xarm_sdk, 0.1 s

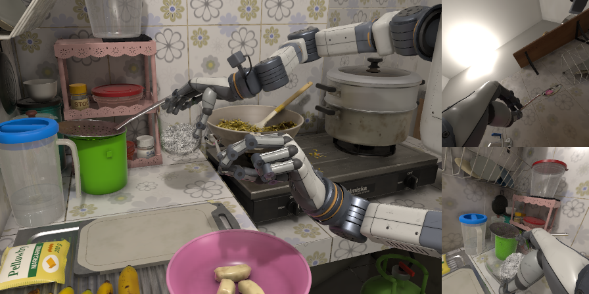R 527 -324 215, 63 -4 -78, 41 -84 37, 95, tips 14 -10 123, 20 103 125, 4 97 126, -13 95 122, -28 97 106. L 533 25 249, 99 -13 -1, -2 -10 -100, 0, tips 15 -40 125, 24 -54 125, 6 -53 125, -10 -43 56, -22 -41 51. Camera 686 485 455, -28 -89 -35, -96 30 0
right.set_servo_cartesian([527.5, -323.9, 215.4, 154.7, -30.6, 39.5])
right.set_gripper_position(845)
right.move_thumb(14.4, -10.2, 123.0)
right.move_index(20.2, 103.2, 124.8)
right.move_middle(3.5, 97.2, 125.8)
right.move_ring(-13.0, 95.3, 122.0)
right.move_little(-27.7, 97.3, 105.9)
left.set_servo_cartesian([533.0, 25.4, 248.7, -90.4, -5.7, -97.2])
left.set_gripper_position(0)
left.move_thumb(15.0, -39.9, 124.9)
left.move_index(23.5, -53.9, 125.1)
left.move_middle(5.9, -52.8, 124.7)
left.move_ring(-10.3, -43.1, 56.0)
left.move_little(-21.9, -41.5, 50.9)

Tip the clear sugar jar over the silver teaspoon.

right.set_servo_cartesian([526.0, -305.3, 222.6, 154.1, -23.9, 44.2])
right.set_gripper_position(715)
right.move_thumb(17.2, 33.6, 124.0)
right.move_index(21.2, 84.2, 128.8)
right.move_middle(3.5, 80.3, 125.2)
right.move_ring(-12.0, 92.3, 122.0)
right.move_little(-27.3, 98.0, 106.0)
left.set_servo_cartesian([532.7, 25.7, 249.0, -90.4, -5.7, -97.2])
left.move_thumb(16.0, -50.3, 121.6)
left.move_index(22.9, -50.3, 123.8)
left.move_middle(5.5, -46.4, 121.3)
left.move_ring(-10.7, -42.6, 55.7)
left.move_little(-21.5, -41.5, 50.8)
